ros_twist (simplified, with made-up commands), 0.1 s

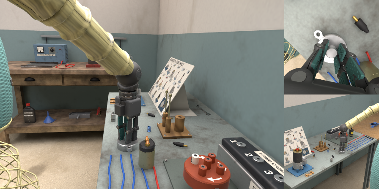R 545 -505 45, 0 0 -100, 25 -97 0, 25. Base. Camera 242 -1065 392, 52 81 -29, 85 -53 3

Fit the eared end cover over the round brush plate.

twist: {linear: {x: 0.004, y: 0.006, z: 0.045}, angular: {x: 0.00, y: 0.00, z: 0.00}}
gripper: {position: 0.000}
cmd_vel: {linear: {x: 0.000, y: 0.000}, angular: {z: 0.00}}
